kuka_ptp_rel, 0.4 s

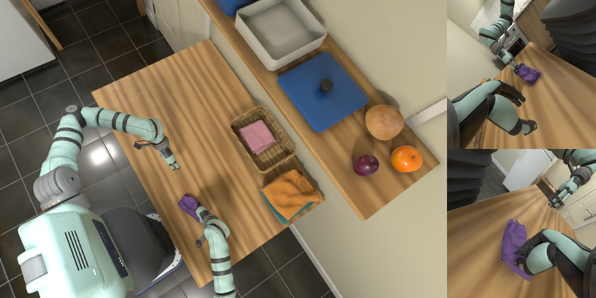R joints 47 41 -53 110 90 -77 -1, 391 -47 41, 0 -6 -100, 5 100 -6, 0, tips 9 37 102, 16 46 104, 3 49 105. L joints 30 66 -29 119 112 -77 -15, 388 209 102, 0 0 -100, -17 99 0, 39, tips 12 -13 104, 18 -65 105, 3 -66 105. Torso joints 255. Base. Camera 345 -118 1221, 23 22 -95, 84 -54 8

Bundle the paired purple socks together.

R: PTP_REL {A1 8.29, A2 -2.74, A3 -5.13, A4 -1.34, A5 2.91, A6 -8.36, A7 7.79}
L: PTP_REL {A1 0.00, A2 0.02, A3 0.00, A4 0.09, A5 -0.05, A6 0.01, A7 0.08}
L: GRIP(39.3)
